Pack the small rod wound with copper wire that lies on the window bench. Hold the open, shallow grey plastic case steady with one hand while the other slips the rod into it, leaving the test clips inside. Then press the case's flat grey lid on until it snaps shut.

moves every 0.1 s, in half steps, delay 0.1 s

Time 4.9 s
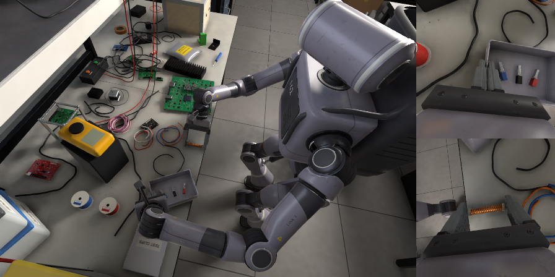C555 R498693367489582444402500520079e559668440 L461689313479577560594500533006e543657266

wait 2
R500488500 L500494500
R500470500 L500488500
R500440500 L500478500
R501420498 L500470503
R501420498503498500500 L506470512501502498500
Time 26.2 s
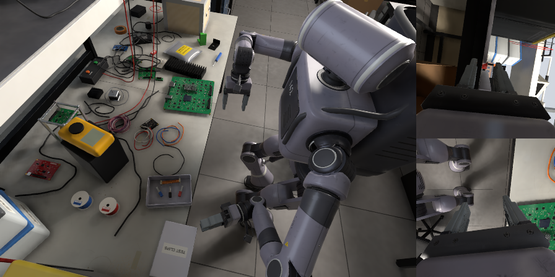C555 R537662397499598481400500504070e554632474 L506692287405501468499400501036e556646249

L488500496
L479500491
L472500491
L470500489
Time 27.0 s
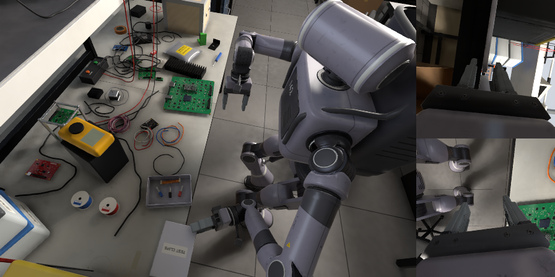C555 R537662397499598481400500504070e554632474 L497692284405501468499400501036e556644248

hold
hold
L500500500501500498464
hold
hold
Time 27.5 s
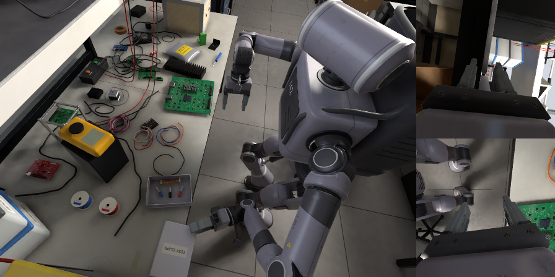C555 R537662397499598481400500504070e554632474 L496692283405501468499400500036e556643248

hold
hold
hold
L500494500
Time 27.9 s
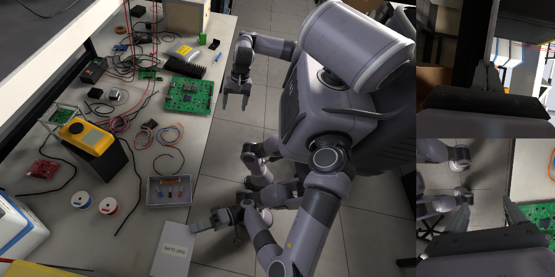C555 R537662397499598481400500504070e554632474 L496692283405501468498400500007e556643248

L500484500
L500468500
L499452502499502502500
L498448506499506502500
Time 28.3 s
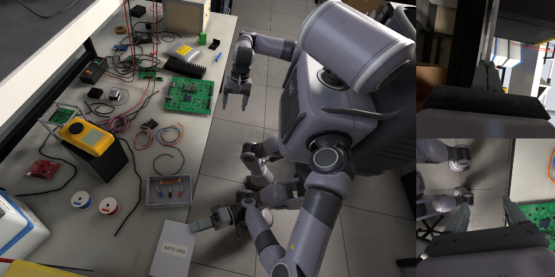C555 R537662397499598481400500504070e554632474 L496687284405502468498400500007e557641247

L499456512500514500500
L499472517502524501500
L500486523502532501500
L499496527500536500500
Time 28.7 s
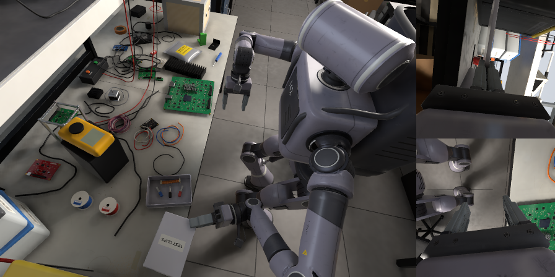C555 R537662397499598481400500504070e554632474 L496679286402501481499400500007e562634243

L501500528500538500500
L503500528502538501500
L503500528502538501500
L503500528500538500500
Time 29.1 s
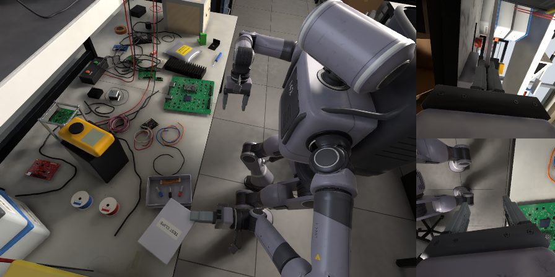C555 R537662397499598481400500504070e554632474 L496679293400501509499400500007e568629240

L505500527500536500500
L506498528500536500500
L506498528500538500500
L506498528500538500500
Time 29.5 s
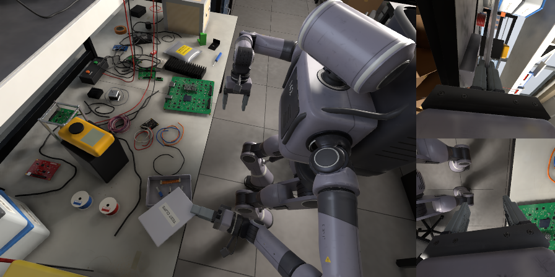C555 R537662397499598481400500504070e554632474 L497679299407501536499400500007e572624238

L506500528500536500500
L507500526502536501500
L507498526502538501500
L507498526500538500500
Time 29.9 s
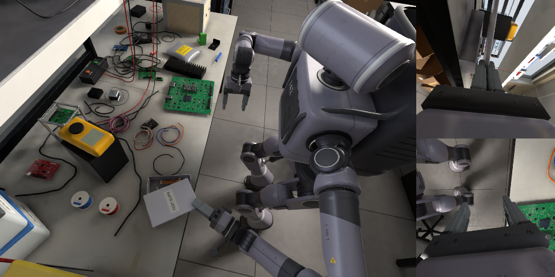C555 R537662397499598481400500504070e554632474 L499679304420500560499400500007e573623238

L507500526501536498500
L508504522501534498500
L509508517500528500500
L506510512500518500500
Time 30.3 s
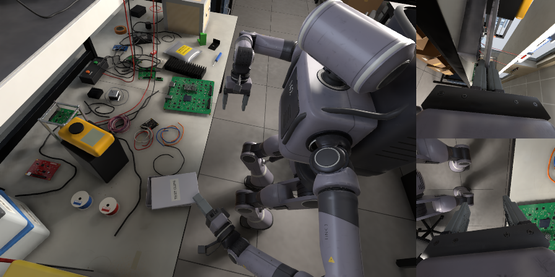C555 R537662397499598481400500504070e554632474 L500680309438501579499400500007e572624238

L504510508500508500500
L500508503
L500506500500502500500
L500502500
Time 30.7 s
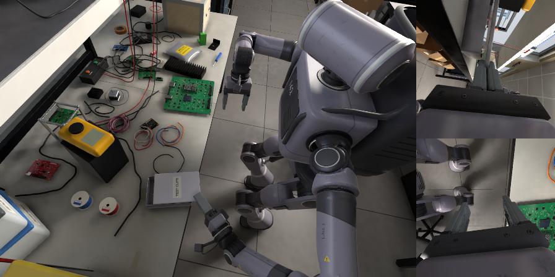C555 R537662397499598481400500504070e554632474 L501681311443501582499400501007e570625239

hold
hold
L500500500
L500504500
L500506500
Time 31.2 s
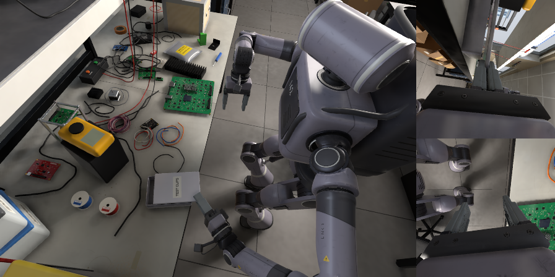C555 R537662397499598481400500504070e554632474 L501682311444501583499400501007e570626239

L500508500
L500506500
L500504500500500500521
hold
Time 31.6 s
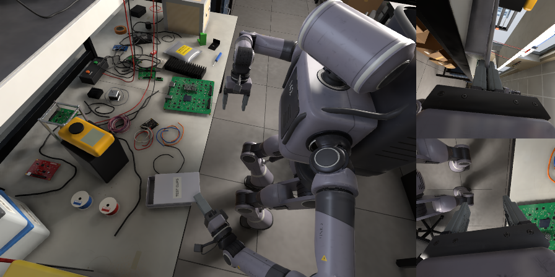C555 R537662397499598481400500504070e554632474 L501683311444501583499400500007e569626239

hold
hold
L501500498
L507500491
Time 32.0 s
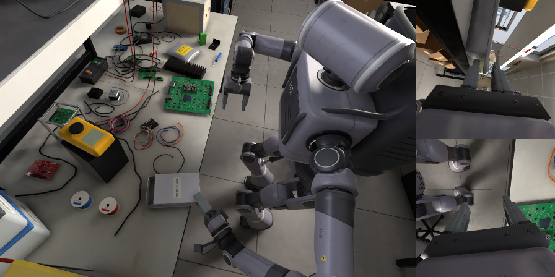C555 R537662397499598481400500504070e554632474 L501683311444501583499400501028e569627239

L515500478
L522496469498500503500
L526492464493504505500
L521488473485508506500
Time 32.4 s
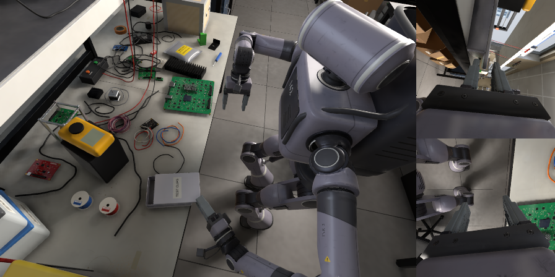C555 R537662397499598481400500504070e554632474 L504683307444501583500400501028e571624238

L512482484477510510500
L507476495474512513500
L504474501472516516500
L502472501470516515500e532480495
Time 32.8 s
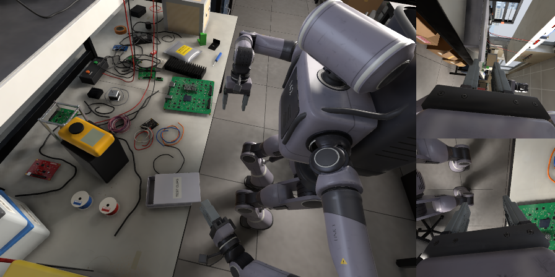C555 R537662397499598481400500504070e554632474 L507679303449510585507401516028e577618237

L502474501470514515522
L498480503470514515500
L494488508469516514500
L487492513469516514500
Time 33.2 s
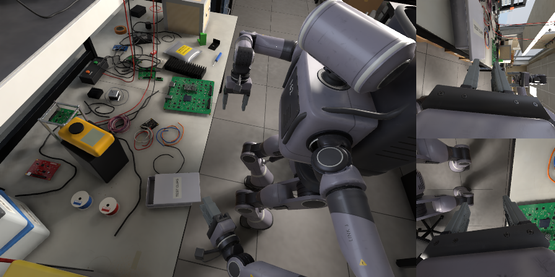C555 R537662397499598481400500504070e554632474 L507674303456524587521409536028e583614236

L482498516470514515500
L478502518470514515500
L475504519470516515500
L477504520470516515500
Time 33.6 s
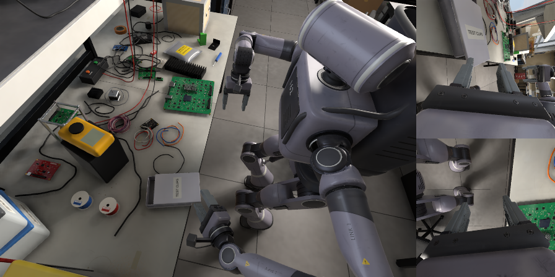C555 R537662397499598481400500504070e554632474 L504673306462540584535422552050e581614236

L475502519469514516500
L476502517469514516500
L476504517469514514500
L476504517469514514500
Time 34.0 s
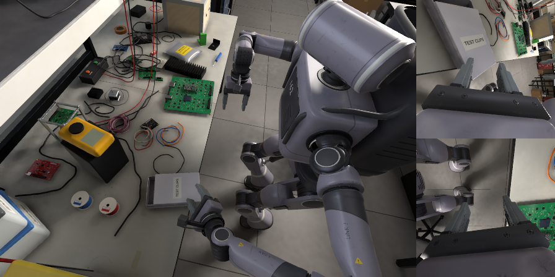C555 R537662397499598481400500504070e554632474 L498674310466554577549440563050e576616237

L476502517470514515500
L475502516469514516500
L473502515468514515500
L473502515469514514500
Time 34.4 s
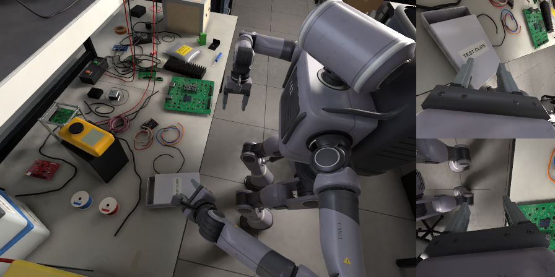C555 R537662397499598481400500504070e554632474 L493674314467567567562462569050e569621238

L473502515470514515500
L473502515470514515500
L473504515470514515500
L479508511474512513500
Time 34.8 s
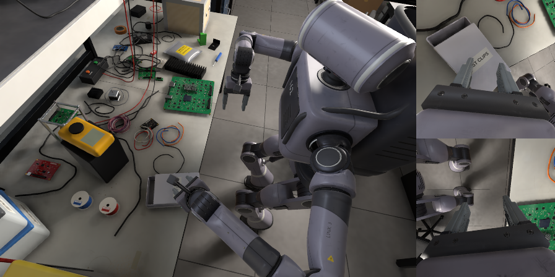C555 R537662397499598481400500504070e554632474 L487675317466577554572484568050e561627242

L485514509483508509500
L493518505491504505500
L498516503496502502500
hold
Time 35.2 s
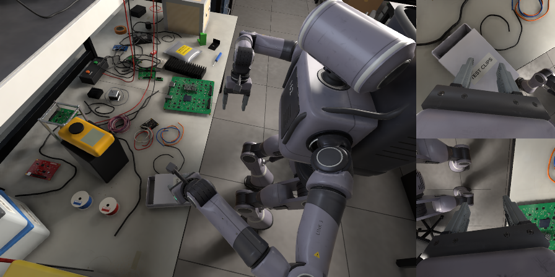C555 R537662397499598481400500504070e554632474 L484677319463581545577499564050e556631245

L500504500
hold
hold
hold
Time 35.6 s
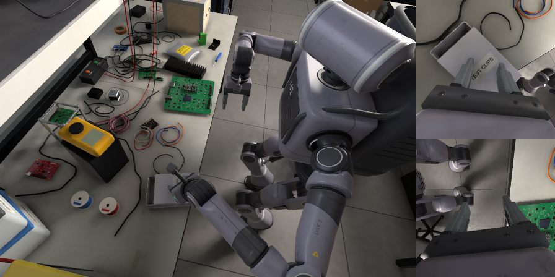C555 R537662397499598481400500504070e554632474 L484678320463581545577499564050e556631245

L500504500
L500508500
L502512501
L500512500
L497510500
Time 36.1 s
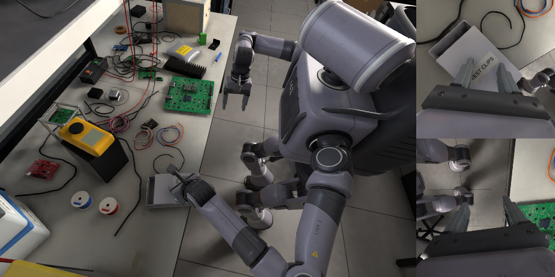C555 R537662397499598481400500504070e555632474 L484680320463581545577499564050e556631245

L494510498
L484510498
L475508496
L471508495
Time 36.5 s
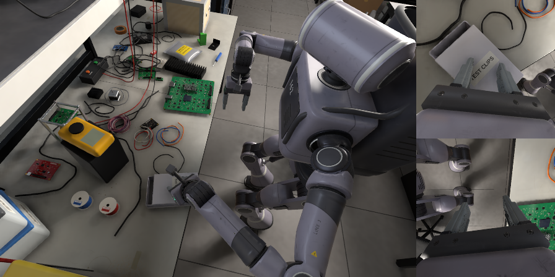C555 R537662397499598481400500504070e555632474 L482680320463581545577500564050e555632245

L471508495
L475506496
L482506496
L491506498
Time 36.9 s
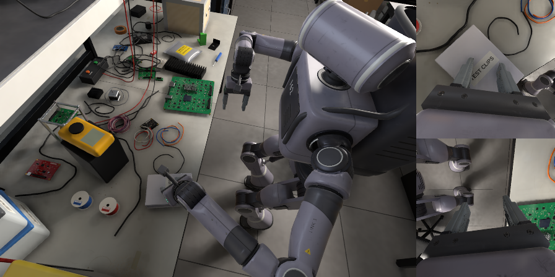C555 R537662397499598481400500504070e555632474 L476680319463581545577500564050e552634248

hold
hold
hold
L504506498
L507506498
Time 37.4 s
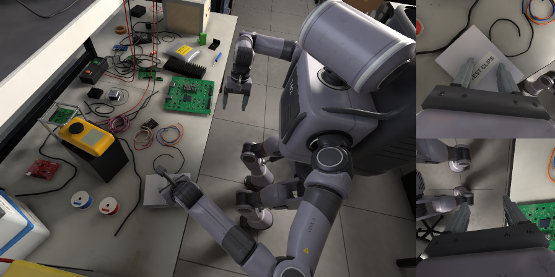C555 R537662397499598481400500504070e555632474 L475680319463581545577500564050e551634248

L508506496
L507506498
hold
hold
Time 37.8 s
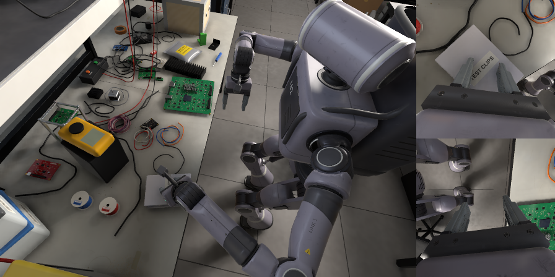C555 R537662397499598481400500504070e555632474 L476680318463581545577500564050e552634247

hold
L503510500
L503514500
L503518500
hold
L503520500
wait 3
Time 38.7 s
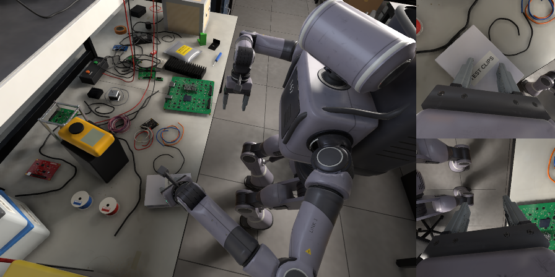C555 R537662397499598481400500504070e555632474 L477680319462581546577500564050e552634247

L502522497
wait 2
L502512497
L504502498498500496540
L508482499498500496540
L517460498500500497540
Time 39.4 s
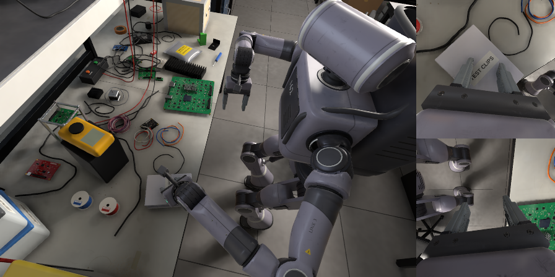C555 R537662397499598481400500504070e555632474 L477680318463581545577500564050e553634247

L531444499500500500540
L548444497500500500540
L558446497500500500523
L558452497
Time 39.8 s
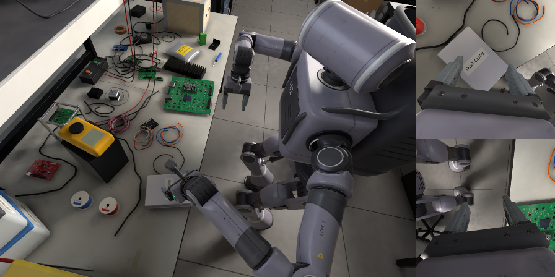C555 R537662397499598481400500504070e554632474 L485669318463581545577500564090e556629244

L544462499
L528476499
R500500500 L516488500
hold
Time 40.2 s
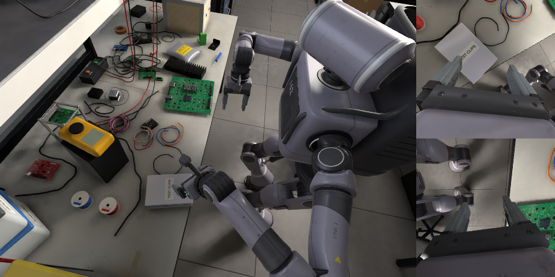C555 R537662397499598481400500504070e554632474 L494662318463581545577500564094e563624241

hold
hold
hold
hold
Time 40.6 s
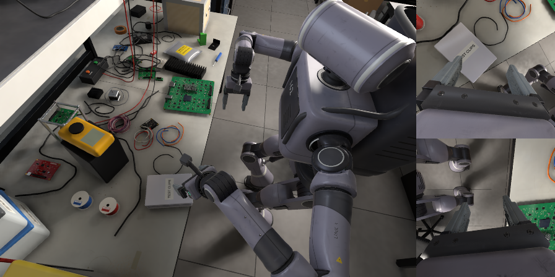C555 R537662397499598481400500504070e554632474 L494661318463581545577499564094e563623241

hold
hold
hold
hold
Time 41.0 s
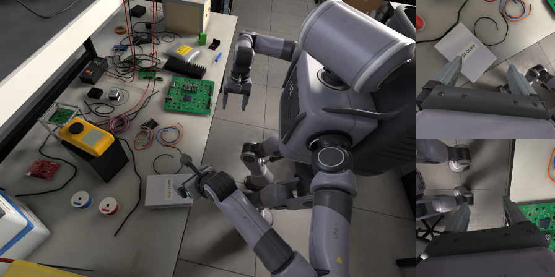C555 R537662397499598481400500504070e554632474 L494661318463581545577499564094e563623241

done
